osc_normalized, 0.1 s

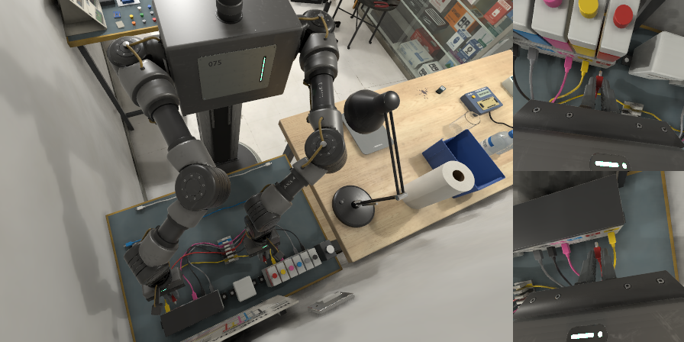R 633 -359 60, 42 2 -91, 6 -100 1, 11. L 612 -39 62, 42 3 -91, 8 -100 0, 11. Base. Camera 645 -186 1020, -33 22 -92, 32 94 11

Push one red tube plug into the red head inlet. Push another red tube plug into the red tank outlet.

[0.011, -0.001, -0.015, 0.001, -0.004, 0.007, 1.00, 0.005, 0.002, -0.014, 0.000, 0.000, 0.000, 1.00, 0.000, 0.000, 0.000]
